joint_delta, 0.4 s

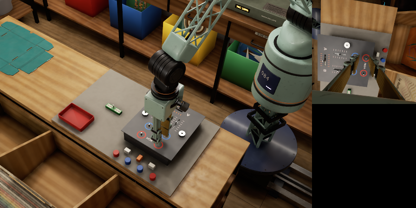R joints -9 42 97 0 41 73, 830 131 123, 0 0 -100, 90 44 0, 40. Torso joints 166. Base. Camera 1253 761 1154, -35 -56 -75, -87 49 4

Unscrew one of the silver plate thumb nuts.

R495478551503472856500 B500500500
